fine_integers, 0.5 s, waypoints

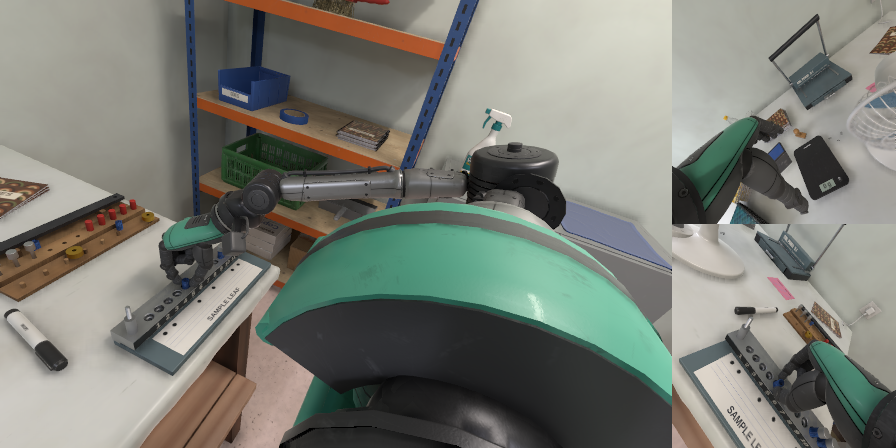R 413 -402 802, 5 2 -100, 94 34 5, 4, tips 15 34 125, 16 61 126, 7 45 63, -10 43 56, -22 42 51. L 516 242 1132, 0 0 -100, -100 0 0, 96, tips 15 12 123, 21 -106 124, 4 -106 125, -13 -107 122, -28 -104 102. Base. Head -72 30. Camera 128 -86 1227, 15 -82 -55, -93 -31 21
41258,-40185,80224,17882,25478,724,354,1509,3430,12461,1571,6079,12589,692,4491,6280,-1041,4289,5587,-2195,4173,5103,51568,24170,113206,-22199,22197,-33,9600,1511,1202,12308,2106,-10567,12423,400,-10621,12530,-1251,-10690,12154,-2812,-10439,10221,0,0,0,-12554,5243

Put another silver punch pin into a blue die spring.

42320,-39964,82430,17879,25476,727,1511,1510,2630,12461,1471,6776,12586,593,4349,7175,-1028,4086,6391,-2176,3916,5658,51572,24175,113207,-22200,22197,-33,9600,1511,1202,12308,2106,-10567,12423,400,-10621,12530,-1251,-10690,12154,-2812,-10439,10221,-3,-2,2,-12543,5240
